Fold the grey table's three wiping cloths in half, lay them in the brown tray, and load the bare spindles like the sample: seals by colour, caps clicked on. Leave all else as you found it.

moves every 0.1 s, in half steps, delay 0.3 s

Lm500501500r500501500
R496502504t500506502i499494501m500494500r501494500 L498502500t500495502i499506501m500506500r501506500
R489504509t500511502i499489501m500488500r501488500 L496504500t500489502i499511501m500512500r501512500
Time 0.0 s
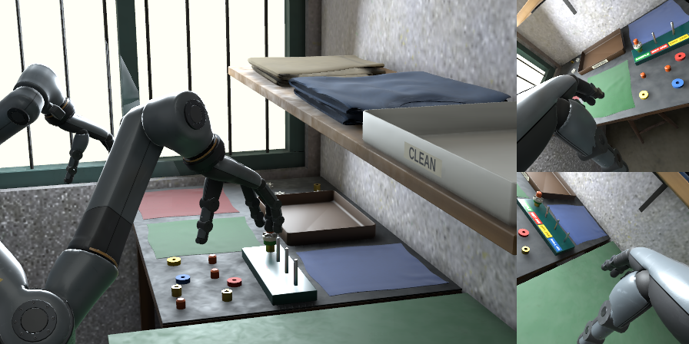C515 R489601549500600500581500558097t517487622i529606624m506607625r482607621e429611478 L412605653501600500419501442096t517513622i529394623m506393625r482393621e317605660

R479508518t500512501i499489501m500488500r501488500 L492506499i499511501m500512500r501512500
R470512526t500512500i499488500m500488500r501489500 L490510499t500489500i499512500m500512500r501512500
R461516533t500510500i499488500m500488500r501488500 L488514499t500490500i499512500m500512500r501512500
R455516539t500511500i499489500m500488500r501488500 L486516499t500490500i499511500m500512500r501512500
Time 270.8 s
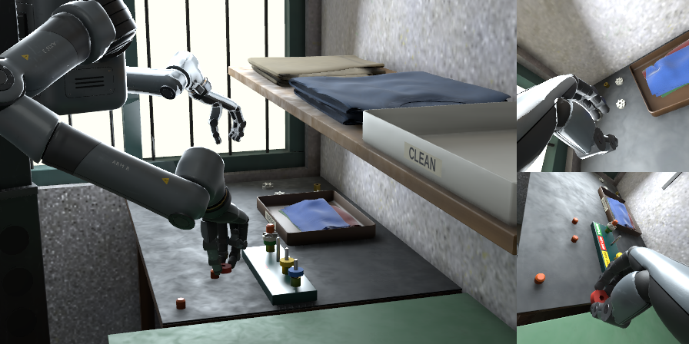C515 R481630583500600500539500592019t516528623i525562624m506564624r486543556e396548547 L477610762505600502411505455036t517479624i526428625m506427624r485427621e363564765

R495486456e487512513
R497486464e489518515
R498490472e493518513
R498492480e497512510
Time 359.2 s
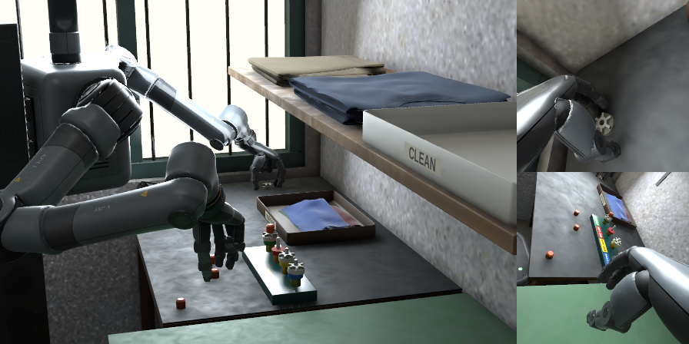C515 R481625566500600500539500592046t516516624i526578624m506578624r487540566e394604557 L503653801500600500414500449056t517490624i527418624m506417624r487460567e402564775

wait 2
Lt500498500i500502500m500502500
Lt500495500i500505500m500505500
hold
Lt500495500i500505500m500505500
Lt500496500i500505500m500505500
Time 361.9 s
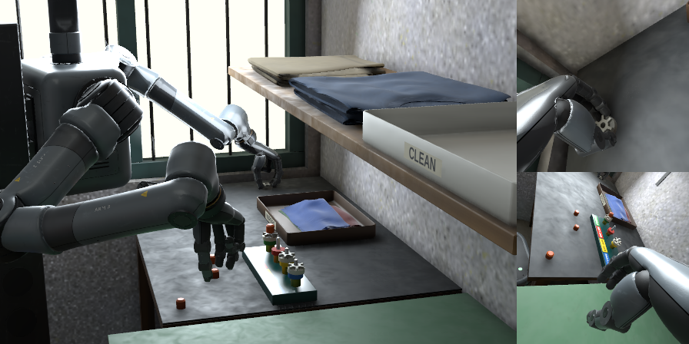C515 R481625566500600500539500592046t516516624i526578624m506578624r487540566e394604557 L503653801500600500414500449024t517474623i525434624m506434625r487460561e403564775

Lr500499498
Lt501488497i500505499
Lt501487497m500507498r500499499
hold
Lr500499499
L500498500
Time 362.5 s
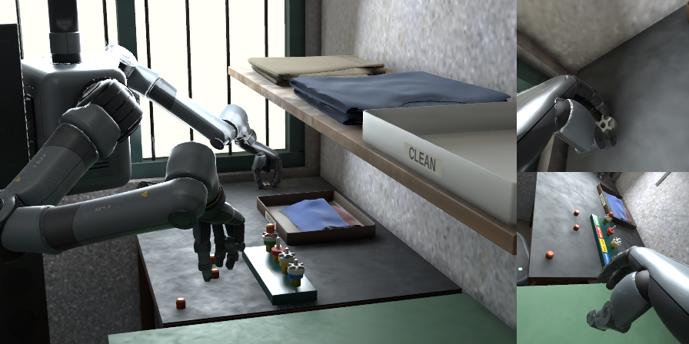C515 R481625566500600500539500592046t516516624i526578624m506578624r487540566e394604557 L503653801500600500414500449025t517475624i525434624m506434625r487459557e403564775

L500492500500502500500
L500486500
L498482498t500488497i500506499m500508497
L498476494
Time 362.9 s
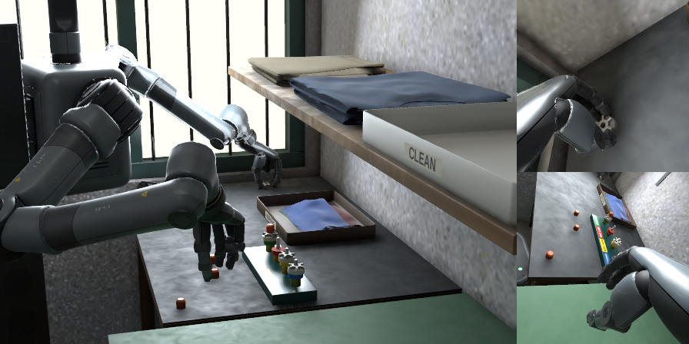C515 R481625566500600499539500592046t516516624i526578624m506578624r487540566e394604557 L503652801500600500414500449023t517474624i525434624m506434625r486458556e402563775

L499474488
L499474482
L499476482
L497480482
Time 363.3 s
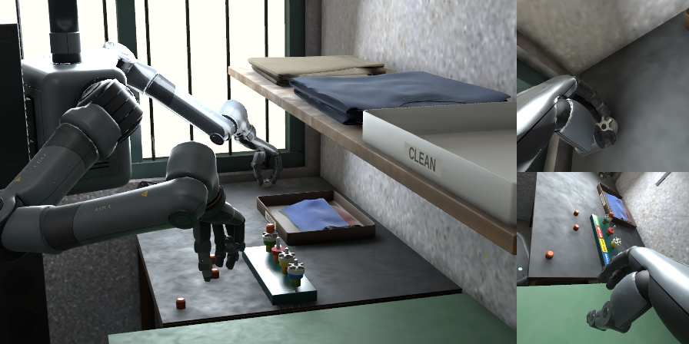C515 R481625566500600499539500592046t516516624i526578624m506578624r487540566e394604557 L503649801500600500413500450021t517472623i525435624m506435625r486458556e401562775

L497482484
L499486488
L499490490
hold
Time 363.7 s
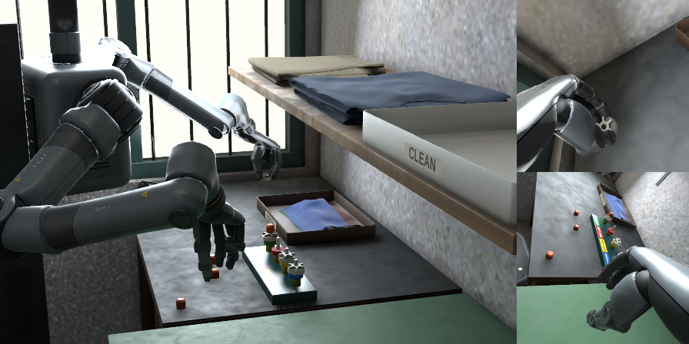C515 R481625566500600499539500592046t516516624i526578624m506578624r487540566e394604557 L503643796500600500413500450021t517472623i525435624m506435624r486458556e398558776

hold
hold
L499498488500502498500
L496494474500504498500
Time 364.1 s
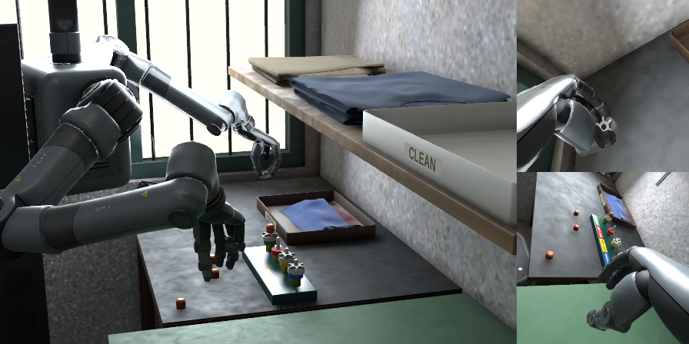C515 R481625566500600499539500592046t516516624i526578624m506578624r487540566e394604557 L502642795500600500413500450021t517472623i525435624m506435624r486458556e398558776

L493492459500504500500
L492490445500506500500
L489488431498508500500e488486501
L486486425498508500500
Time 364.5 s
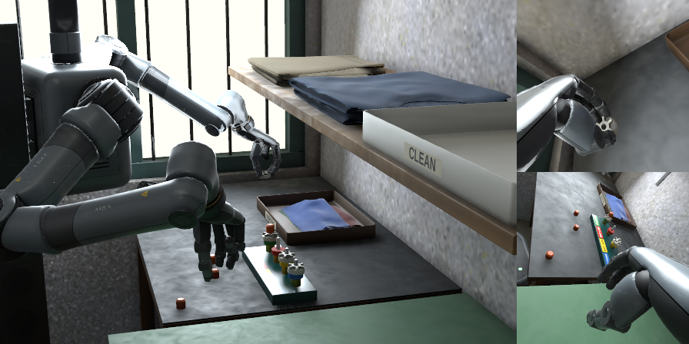C515 R481625566500600499539500592046t516516624i526578624m506578624r487540566e394604557 L502641792500600500413500451021t517472623i525435624m506435624r486458556e397558776

L486484421500508500500
L488486421500508502500
L488488421500508502500
L488486421500508500500
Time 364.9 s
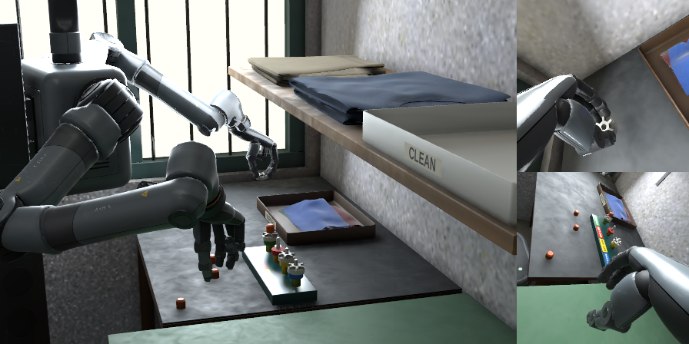C515 R481625566500600499539500592046t516516624i526578624m506578624r487540566e394604557 L499638776501600500410501456021t517472623i525435624m506435624r486458556e393555777

L486486421498508500500
L488486421498508500500e506490498
L488488421500510500500
L490488421500512500500
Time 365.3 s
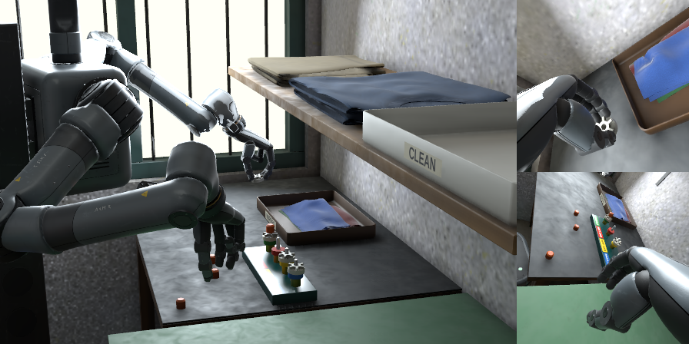C515 R481625566500600499539500592046t516516624i526578624m506578624r487540566e394604557 L497635761500600500408501461021t517472623i525435624m506435624r486458556e392555777

L492490421500514500500
L494492419500516502500
L494494417498518502500
L494494419498518500500e529496492
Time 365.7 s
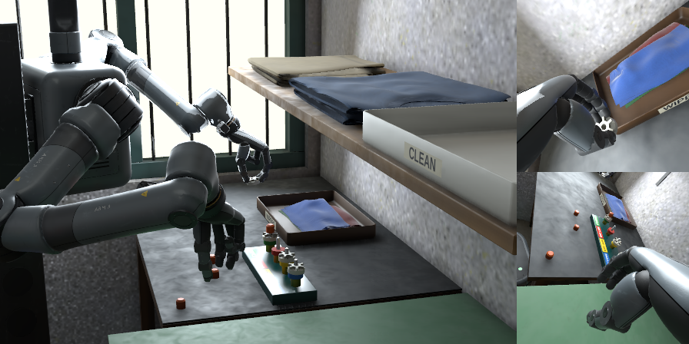C515 R481625566500600499539500592046t516516624i526578624m506578624r487540566e394603557 L494633744501600500405501468021t517472623i525435624m506435624r486458556e394554776

L494492419500518500500
L494492419500518500500
L494494421500518500500
L494494419498518500500
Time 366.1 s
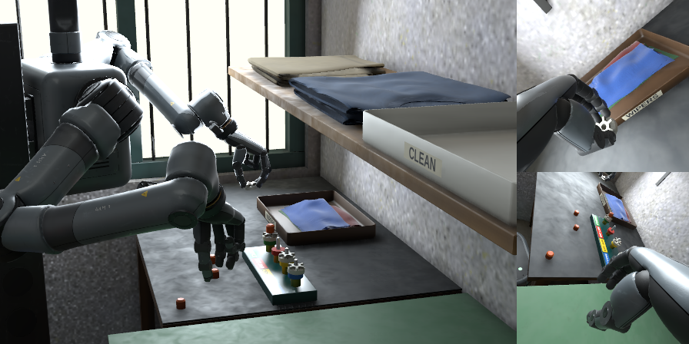C515 R481625566500600499539500592046t516516624i526578624m506578624r487540566e394604557 L493631724501600500402500482021t517472623i525435624m506435624r486458556e402554774

L494492419498516500500
L494492419500516500500e546500479
L494494419500518500500e548496476
L494494419500518500500e548498474
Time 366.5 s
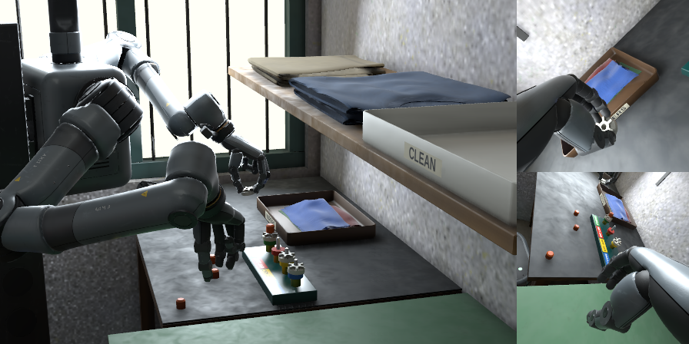C515 R481624566500600499539500592046t516516624i526578624m506578624r487540566e394604557 L492629707500600499400500495021t517472623i525435624m506435624r486458556e410555772

L498492420500518500500e550502470
L502494422500518500500e551504466
L510498423498518500500e551506462
L518500423498518500500e554502454
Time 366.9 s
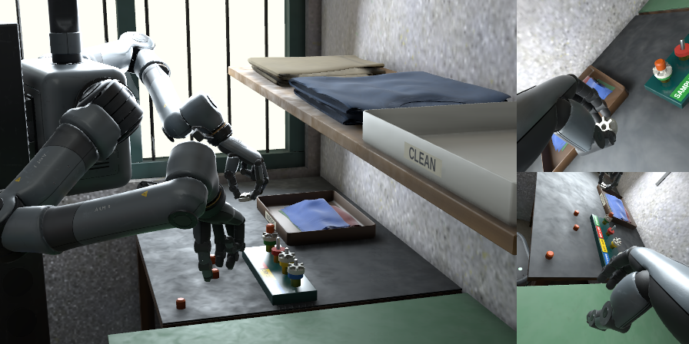C515 R481625566500600499539500592046t516516624i526578624m506578624r487540566e394604557 L490628689500600500400500508021t517472623i525435624m506435624r486458556e421555766

L524498422500518500500e554504452
L526500422500518500500e552506448
L528504426498514500500e546508449
L531504430498512498500e542508447
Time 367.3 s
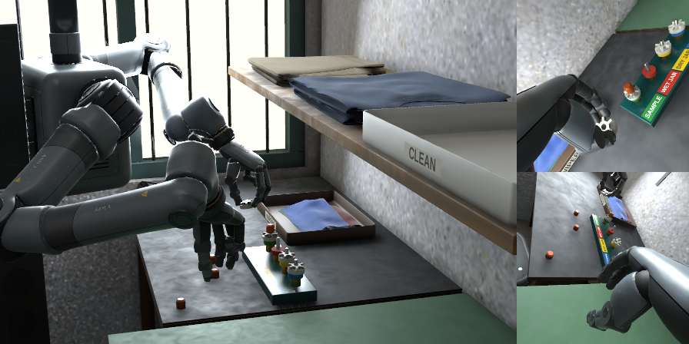C515 R481624566500600499539500592046t516516624i526578624m506578624r487540566e394604557 L493628672500600500402500521021t517472623i525435624m506435624r486458556e433556756

L533506436500510498500
L530506446500506500500
L523506460498504500500
L516504473498504498500
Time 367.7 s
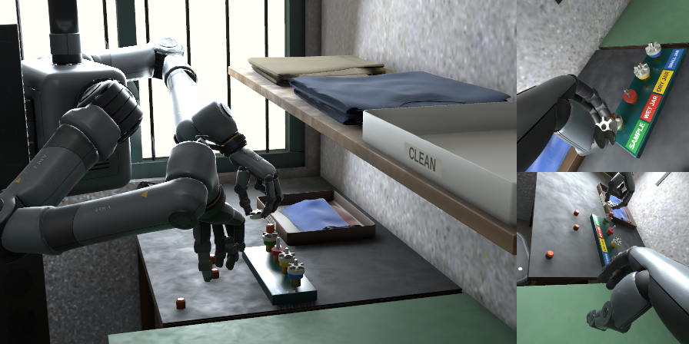C515 R481625566500600499539500592046t516516624i526578624m506578624r487540566e394604557 L498628658500600499405500531021t517472623i525435624m506435624r486458556e440557747

L507502487
L502500496
hold
hold
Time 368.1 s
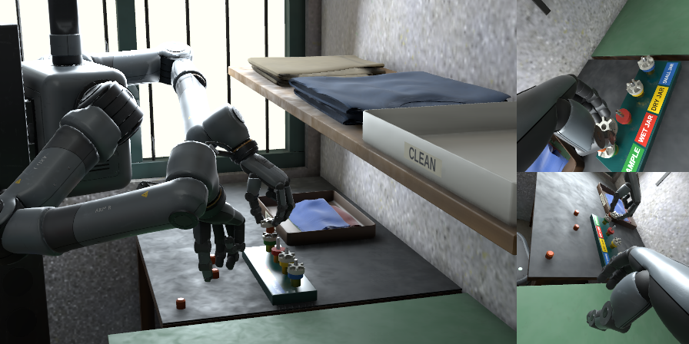C515 R481625566500600499539500592046t516516624i526578624m506578624r487540566e395604557 L504630648500600499406500535021t517472623i525435624m506435624r486458556e446559739

L502500498502500502500
L504500496
L507502490504500504500
L509502489504500504500
L511502485506500506500
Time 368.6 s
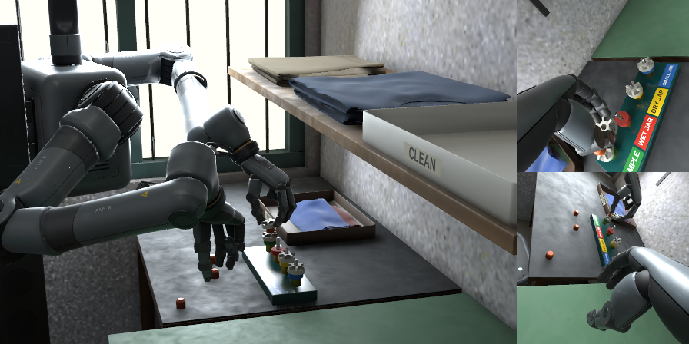C515 R481624566500600499539500592046t516516624i526578624m506578624r487540566e395604557 L504630647499600500406500535021t517472623i525435624m506435624r486458556e446559738

L513504483506500506500
L513504483506500506500e513488467
L513504483506500506500
L509506487504500506500
